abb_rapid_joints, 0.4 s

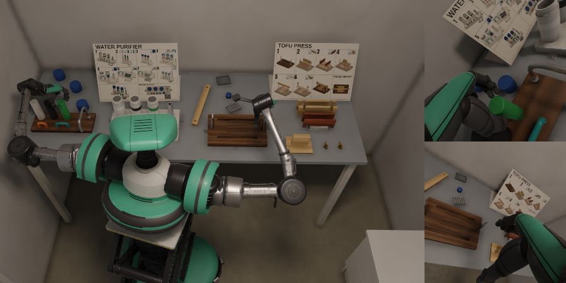R joints 95 81 -55 120 -98 88 -144, 462 -317 306, 0 0 -100, 100 1 0, 96, tips 15 -12 123, 21 106 124, 4 106 125, -13 107 122, -28 104 102. L joints -47 76 64 79 105 -67 -41, 407 630 130, 0 -1 -100, -97 24 0, 45, tips 15 -17 124, 23 -77 125, 7 -77 125, -10 -40 66, -22 -39 60. Torso joints 217. Base. Camera -593 -422 1533, 57 16 -80, 29 -96 1
T_ROB_R: MoveAbsJ [94.9,81.0,-54.8,119.7,-97.7,88.0,-143.5], vmax, fine, tool0;
T_ROB_R: g_MoveTo 96.0;
T_ROB_R: Set_thumb [15.0,-12.1,123.1];
T_ROB_R: Set_index [21.1,105.7,124.2];
T_ROB_R: Set_middle [4.0,106.4,125.3];
T_ROB_R: Set_ring [-12.5,106.7,121.6];
T_ROB_R: Set_little [-28.1,104.4,102.2];
T_ROB_L: MoveAbsJ [-47.0,75.7,64.4,78.7,104.8,-67.3,-41.5], vmax, fine, tool0;
T_ROB_L: g_MoveTo 45.4;
T_ROB_L: Set_thumb [15.1,-16.7,124.0];
T_ROB_L: Set_index [23.3,-77.2,125.1];
T_ROB_L: Set_middle [6.7,-77.0,124.8];
T_ROB_L: Set_ring [-10.1,-40.4,65.6];
T_ROB_L: Set_little [-21.6,-38.8,59.8];
Set_torso [217.0];
Set_base [0.0,0.0,0.0];

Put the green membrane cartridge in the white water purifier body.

T_ROB_R: Set_thumb [14.9,-12.0,123.1];
T_ROB_R: Set_index [21.1,105.6,124.2];
T_ROB_R: Set_ring [-12.6,106.7,121.6];
T_ROB_L: g_MoveTo 36.6;
T_ROB_L: Set_thumb [15.1,-21.7,124.0];
T_ROB_L: Set_index [23.3,-73.2,125.1];
T_ROB_L: Set_middle [6.7,-73.0,124.8];
T_ROB_L: Set_ring [-10.2,-40.4,65.1];
T_ROB_L: Set_little [-20.7,-38.8,59.4];
Set_base [0.1,0.0,0.0];
